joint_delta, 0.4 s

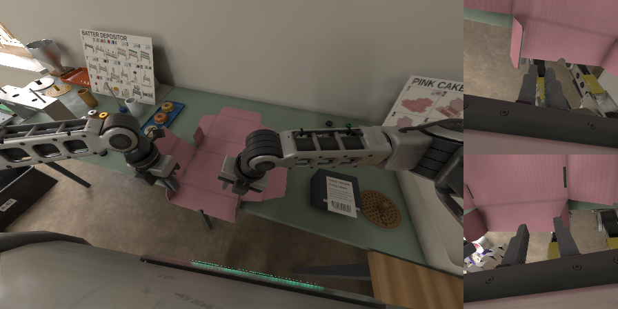R joints 71 20 -96 117 63 -72 104, 305 38 108, 5 27 -96, -7 -96 -27, 36. L joints 51 71 -76 132 76 -72 50, 284 214 105, -6 -22 -97, -14 -96 23, 12. Torso joints 472. Base. Head 9 54. Camera 112 11 536, 58 9 -81, 15 -99 0

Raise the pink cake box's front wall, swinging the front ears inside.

R528471488451513531324512 L507462466499484353554488 B500500500
